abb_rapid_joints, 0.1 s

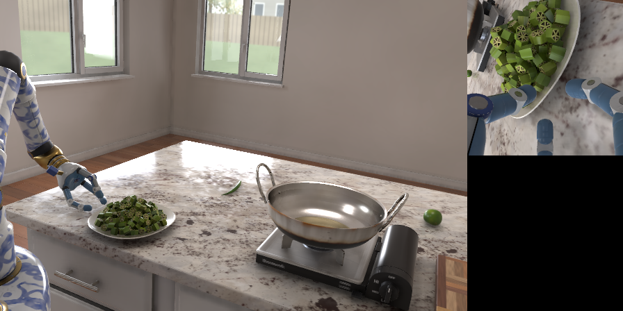R joints 8 42 -4 106 -46 84 -27, 341 -243 46, -66 -62 -43, 32 29 -90, 39, tips 0 -19 147, 28 16 146, -28 16 146. Torso joints 543. Camera -829 -222 535, 90 -33 -28, -32 -94 7
MoveAbsJ [8.0,42.1,-4.0,105.9,-45.7,83.6,-26.9], vmax, fine, tool0;
g_MoveTo 39.0;
Set_thumb [0.0,-18.9,146.8];
Set_index [27.6,15.8,146.4];
Set_middle [-27.6,15.8,146.4];
Set_torso [542.9];

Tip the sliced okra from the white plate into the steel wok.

MoveAbsJ [9.1,43.5,-4.8,108.2,-47.1,79.8,-25.1], vmax, fine, tool0;
Set_thumb [0.0,-18.9,146.1];
Set_index [28.2,16.1,146.8];
Set_middle [-28.2,16.2,146.8];
